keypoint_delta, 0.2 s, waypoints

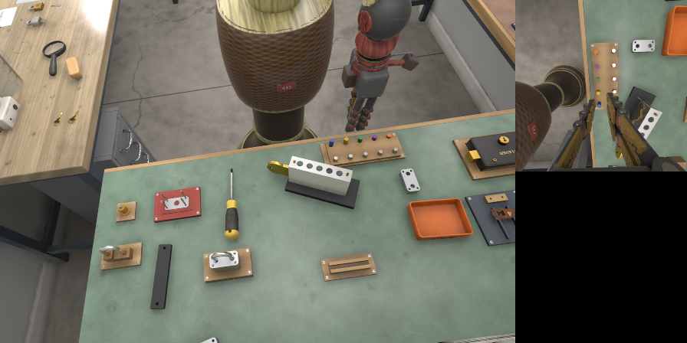R 181 622 485, 0 100 0, 11 0 -99, 24. Base. Camera 753, -8 87 49, 100 9 0

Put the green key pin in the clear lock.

R535557510500501500500501500 B501499500
